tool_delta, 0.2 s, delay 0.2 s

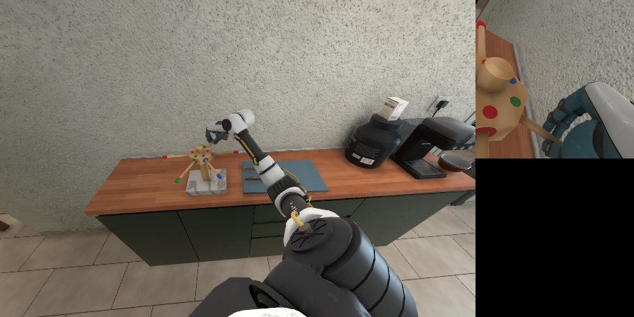R -123 436 644, -24 94 23, -85 -32 42, 5, tips 14 36 124, 23 56 125, 6 56 125, -10 43 56, -22 42 51. Base. Head -44 40. Camera 659, 0 65 76, 100 0 0

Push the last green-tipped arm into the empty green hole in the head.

R506497499474502501495t503516495i499494497m499490495r500500500l501500500 B500500500
